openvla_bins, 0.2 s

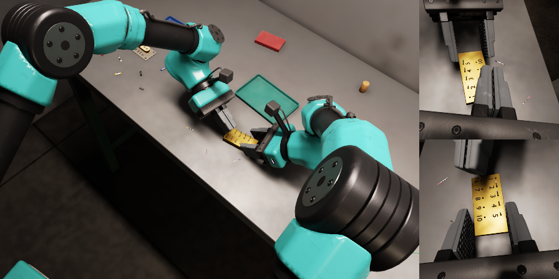R 104 7 932, -70 -7 71, 53 -71 46, 40. L 46 -33 925, 55 84 -1, -79 51 -34, 1. Camera 819, 1 -53 -85

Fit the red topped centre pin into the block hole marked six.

128 128 128 128 128 128 81 128 128 128 126 128 128 8
